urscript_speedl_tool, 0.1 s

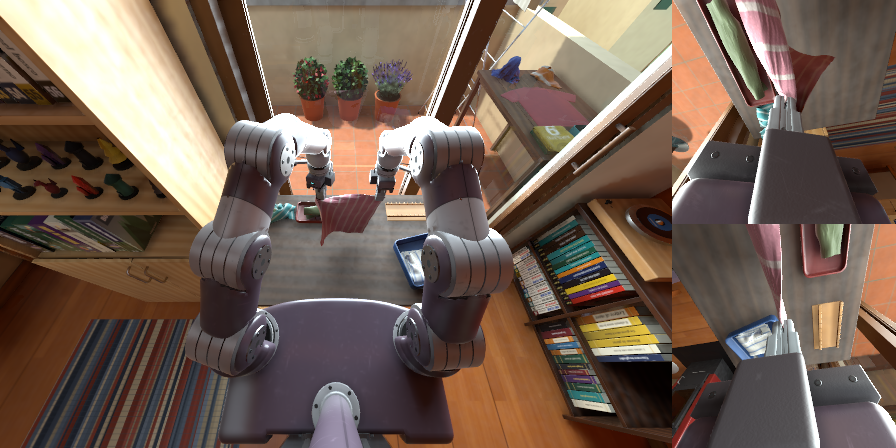R 154 615 507, 0 100 -1, 0 1 100, 2. L -51 609 509, 0 100 1, -42 0 -91, 2. Base. Head 0 57. Camera 894, 0 84 54, 100 0 0

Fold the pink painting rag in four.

speedl(in_tool([0.000, 0.000, 0.000, 0.00, 0.00, 0.00]), a=5) # right
rq_move(247) # right
speedl(in_tool([0.000, 0.000, 0.000, 0.00, 0.00, 0.00]), a=5) # left
rq_move(247) # left
set_base([0.000, 0.000, 0.00])
set_head([0.00, 0.00])
